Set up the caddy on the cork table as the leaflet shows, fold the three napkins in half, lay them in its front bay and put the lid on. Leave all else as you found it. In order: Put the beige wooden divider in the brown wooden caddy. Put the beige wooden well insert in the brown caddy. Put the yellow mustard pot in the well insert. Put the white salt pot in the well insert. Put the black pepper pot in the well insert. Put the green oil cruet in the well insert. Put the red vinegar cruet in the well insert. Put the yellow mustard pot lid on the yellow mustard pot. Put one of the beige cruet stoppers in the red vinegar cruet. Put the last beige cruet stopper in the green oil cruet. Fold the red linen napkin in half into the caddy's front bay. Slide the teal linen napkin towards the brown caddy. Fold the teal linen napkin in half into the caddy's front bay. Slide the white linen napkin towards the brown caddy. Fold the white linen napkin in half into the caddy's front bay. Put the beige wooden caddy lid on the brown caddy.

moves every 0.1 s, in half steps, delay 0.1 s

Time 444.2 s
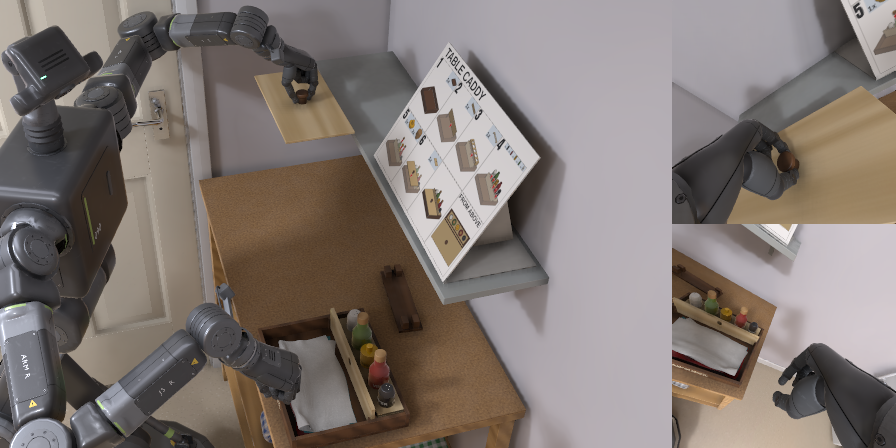C541 R476808494494600508599505510002t515534624i516560625m507544574r490540566l479539560e395782441 L481775681505600501410505456008t520470624i521440626m506455563r490457556l478458551e389751706

L476528435
L481534432498502501500
L485534430
L486536429
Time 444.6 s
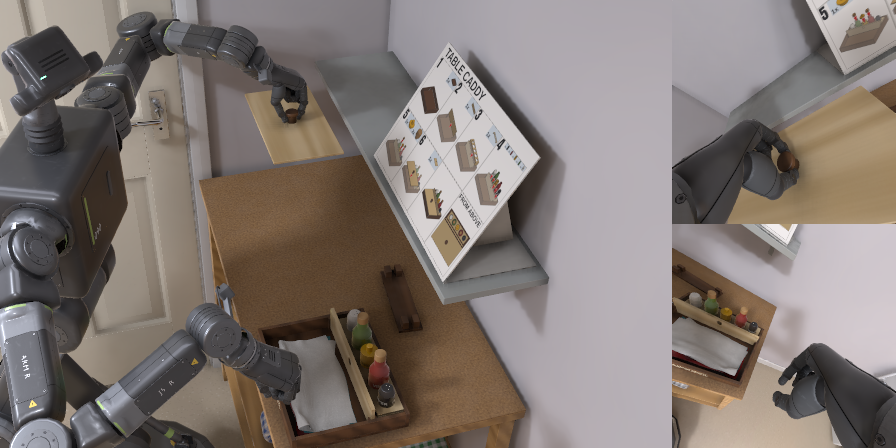C541 R476808494494600508599505510002t515534624i516560625m507544574r490540566l479539560e395782441 L477781669505600500410505457008t520470624i521440626m506455563r490457556l478458551e391751706

L488536427500502500500
L487538426
L488536427500502500500
L488536427
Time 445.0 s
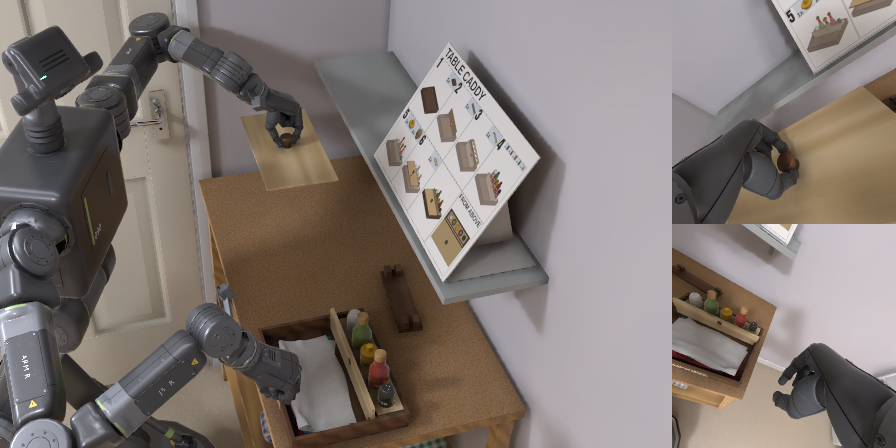C541 R476808494494600508599505510002t515534624i516560625m507544574r490540566l479539560e395782441 L474789655505600501409505458008t520470624i521440626m506455563r490457556l478458551e399751705

L488536427e563496484
L490536426500502500500e570494480
L495534428e575494472
L500536427t503477492i499525489
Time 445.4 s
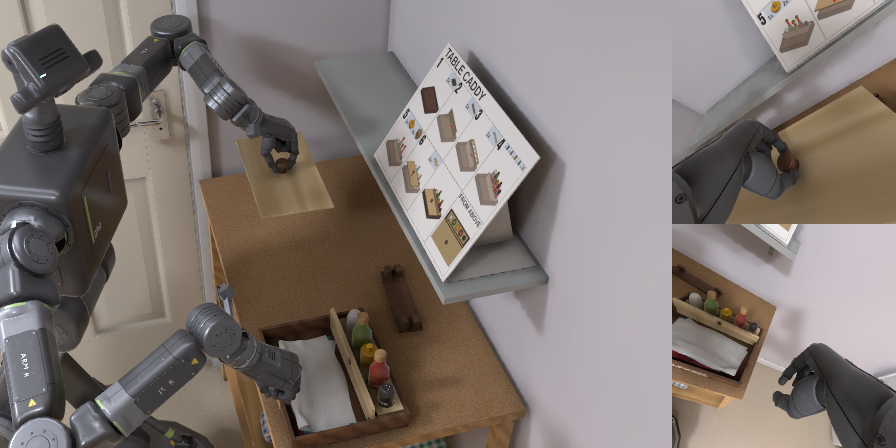C541 R476808494494600508599505510002t515534624i516560625m507544574r490540566l479539560e395782441 L473797641505600501409505459008t520470624i521440626m506455563r490457556l478458551e412750701

L504534427
L506534426
L507534428
L507534428e582514439
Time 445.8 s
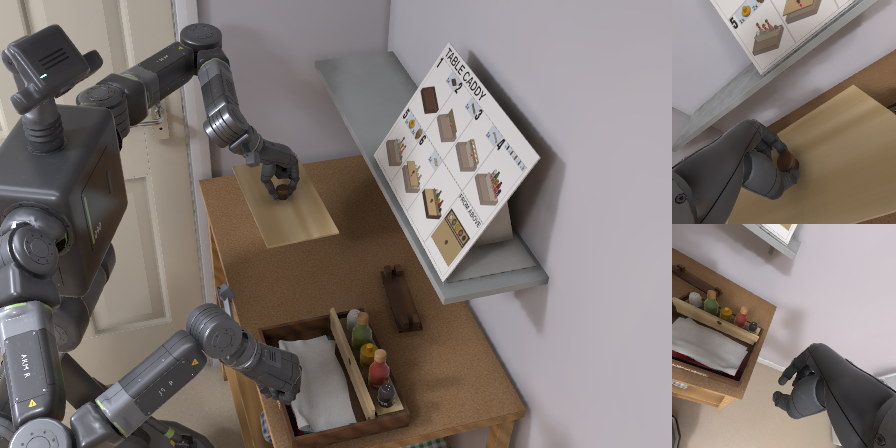C541 R476808494494600508599505510002t515534624i516560625m507544574r490540566l479539560e395782441 L474804626505600501409505459008t520470624i519440626m506455563r490457556l478458551e429752693

L509534426e579514437
L509532426e574514433
L509532426
L507534428
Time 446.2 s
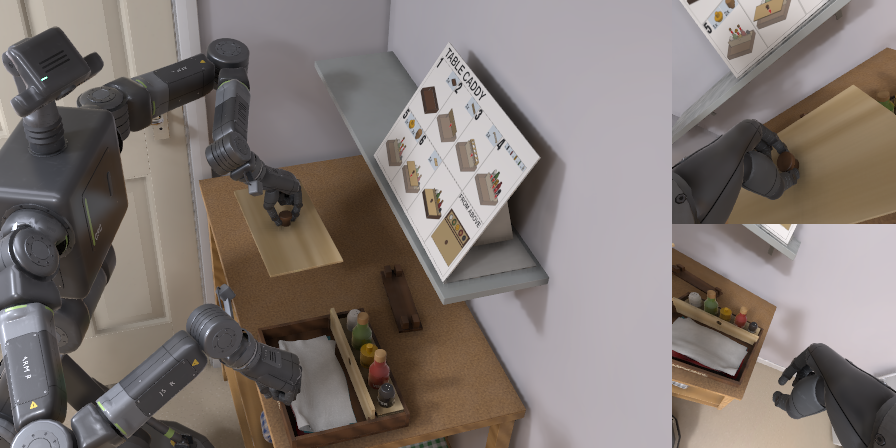C541 R476808494494600508599505510002t515534624i516560625m507544574r490540566l479539560e395783441 L476810614505600501409505459008t520470624i519440626m506455563r490457556l478458551e441755683

L507534428
L507532428
L507532428e548506421
L507534428e544500419
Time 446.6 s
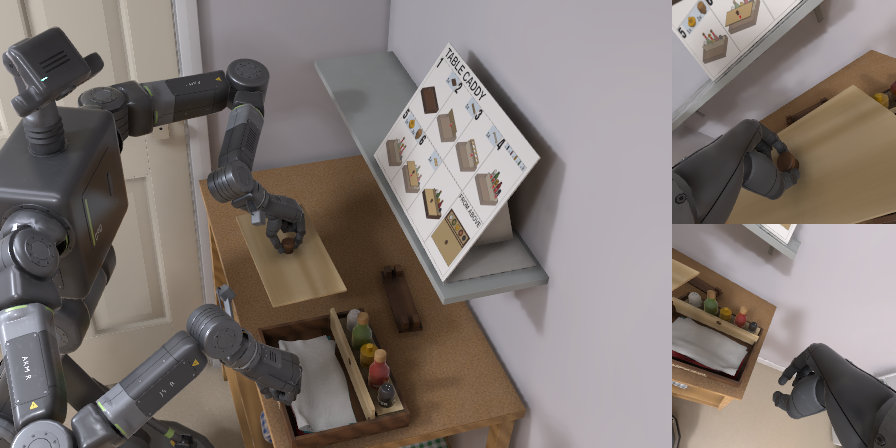C541 R477808494494600508599505510002t515534624i516560625m507544574r490540566l479539560e395783441 L478818598505600501409505459008t520470624i519440626m506455563r490457556l478458551e454760665

L510532428e541486414
L508534429e534496418
L510532428
L509534431
